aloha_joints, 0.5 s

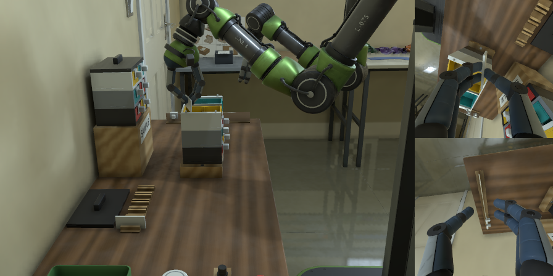R joints 26 -6 130 -30 -94 -120, 406 -426 177, 24 0 -97, 3 100 1, 35, tips 0 -27 146, 12 25 147, -12 25 147. L joints -23 23 106 -22 -100 -150, 563 55 231, -9 -2 -100, 95 29 -10, 0, tips 0 6 144, 12 -8 146, -12 -8 146. Torso joints 627. Base. Camera 440 1188 542, 6 -94 -35, -100 -6 -3
[-0.395, 0.396, 1.848, -0.382, -1.746, -2.614, 0.00, 0.000, 0.006, 0.144, 0.012, -0.008, 0.146, -0.012, -0.008, 0.146, 0.461, -0.104, 2.278, -0.523, -1.633, -2.095, 0.28, 0.000, -0.027, 0.146, 0.012, 0.025, 0.147, -0.012, 0.025, 0.147, 0.627, 0.000, 0.000, 0.000]

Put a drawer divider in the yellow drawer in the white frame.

[-0.518, 0.362, 1.853, -0.279, -1.685, -2.737, 0.00, 0.000, -0.020, 0.127, 0.012, 0.017, 0.132, -0.012, 0.017, 0.132, 0.461, -0.104, 2.277, -0.523, -1.632, -2.095, 0.28, 0.000, -0.027, 0.146, 0.012, 0.026, 0.146, -0.012, 0.026, 0.147, 0.627, 0.000, 0.000, 0.000]
